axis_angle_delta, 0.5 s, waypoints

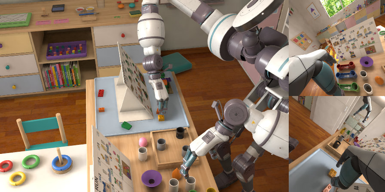R 481 -225 79, 1 -2 -100, 31 95 -1, 24, tips 22 28 154, 22 89 155, 8 55 93. L 661 299 273, 0 0 -100, -100 0 0, 119, tips 22 14 152, 30 -130 154, 6 -130 154. Camera 1243 889 1255, -39 -67 -63, -85 52 -2

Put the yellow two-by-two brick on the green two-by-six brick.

right position: 0.4 1.3 -1.6; rotation: 0.12 -0.01 -0.99 7.3; gripper: 2.4; thumb: 0.0 0.0 0.0; index: -0.1 0.0 0.0; middle: 0.0 0.0 0.0
left position: -0.1 0.0 0.0; rotation: -0.88 -0.44 -0.21 0.2
